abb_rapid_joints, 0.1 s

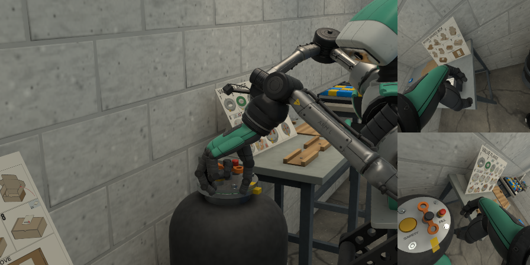R joints 133 44 -120 121 -95 101 -45, 440 -209 164, 0 1 -100, 40 -92 -1, 38, tips 15 20 124, 23 73 125, 6 73 125, -10 41 66, -21 39 59. L joints 135 114 -96 137 81 -90 31, 339 399 231, 0 -1 -100, -99 -17 1, 44, tips 15 -17 125, 24 -76 125, 6 -77 125, -10 -40 66, -22 -39 60. Torso joints 251. Base. Camera 92 1210 567, 34 -91 -26, -94 -34 -3
T_ROB_R: MoveAbsJ [133.1,43.8,-120.2,121.0,-95.3,100.8,-44.8], vmax, fine, tool0;
T_ROB_R: g_MoveTo 37.9;
T_ROB_R: Set_thumb [15.1,20.3,124.0];
T_ROB_R: Set_index [23.4,73.2,125.3];
T_ROB_R: Set_middle [6.1,73.2,125.0];
T_ROB_R: Set_ring [-10.0,40.6,65.5];
T_ROB_R: Set_little [-21.0,39.0,59.5];
T_ROB_L: MoveAbsJ [135.5,113.8,-96.1,137.0,81.5,-90.2,31.4], vmax, fine, tool0;
T_ROB_L: g_MoveTo 44.2;
T_ROB_L: Set_thumb [15.1,-17.2,124.5];
T_ROB_L: Set_index [23.8,-76.1,125.4];
T_ROB_L: Set_middle [6.4,-76.7,125.4];
T_ROB_L: Set_ring [-9.6,-40.4,66.4];
T_ROB_L: Set_little [-21.7,-39.5,59.6];
Set_torso [250.9];
Set_base [0.0,0.0,0.0];

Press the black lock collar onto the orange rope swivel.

T_ROB_R: MoveAbsJ [136.4,49.4,-119.8,127.2,-96.8,101.1,-50.4], vmax, fine, tool0;
T_ROB_R: g_MoveTo 37.6;
T_ROB_R: Set_thumb [15.2,20.6,123.9];
T_ROB_R: Set_index [23.5,73.4,125.2];
T_ROB_R: Set_middle [5.7,73.5,125.1];
T_ROB_R: Set_ring [-10.0,40.6,65.3];
T_ROB_R: Set_little [-21.0,39.1,58.7];
T_ROB_L: MoveAbsJ [135.5,113.8,-96.1,136.9,81.4,-90.2,31.4], vmax, fine, tool0;
T_ROB_L: g_MoveTo 44.1;
T_ROB_L: Set_thumb [15.1,-17.3,124.5];
T_ROB_L: Set_ring [-9.6,-40.4,66.5];
T_ROB_L: Set_little [-21.3,-39.5,58.9];
Set_base [0.0,0.1,0.0];
